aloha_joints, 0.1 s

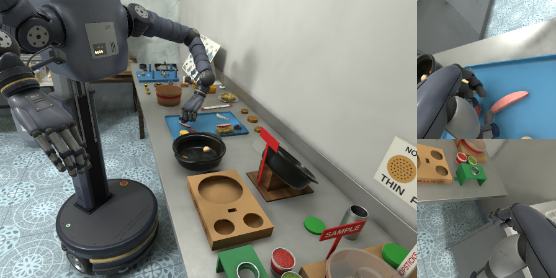R joints -14 147 -26 120 46 2 93, 455 -423 264, 0 0 -100, 100 0 0, 96, tips 15 -12 123, 21 106 124, 4 106 125, -13 107 122, -28 104 102. L joints 46 71 -79 113 103 -50 -74, 346 239 30, 0 0 -100, 14 99 0, 12, tips 18 -28 106, 18 -66 107, 6 -43 74, -10 -40 66, -21 -39 60. Torso joints 717. Base. Camera 898 -672 582, -37 77 -51, 88 48 8
[0.799, 1.237, -1.376, 1.964, 1.791, -0.871, -1.286, 0.12, 0.018, -0.028, 0.106, 0.018, -0.066, 0.107, 0.006, -0.043, 0.074, -0.010, -0.040, 0.066, -0.021, -0.039, 0.060, -0.240, 2.563, -0.453, 2.103, 0.806, 0.039, 1.618, 1.00, 0.015, -0.012, 0.123, 0.021, 0.106, 0.124, 0.004, 0.106, 0.125, -0.013, 0.107, 0.122, -0.028, 0.104, 0.102, 0.717, 0.000, 0.000, 0.000]

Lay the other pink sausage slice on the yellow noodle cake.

[0.794, 1.239, -1.379, 1.973, 1.785, -0.864, -1.283, 0.12, 0.018, -0.028, 0.106, 0.018, -0.066, 0.107, 0.006, -0.043, 0.073, -0.010, -0.040, 0.066, -0.021, -0.039, 0.060, -0.240, 2.563, -0.453, 2.102, 0.806, 0.039, 1.618, 1.00, 0.015, -0.012, 0.123, 0.021, 0.106, 0.124, 0.004, 0.106, 0.125, -0.013, 0.107, 0.122, -0.028, 0.104, 0.102, 0.717, 0.000, 0.000, 0.000]
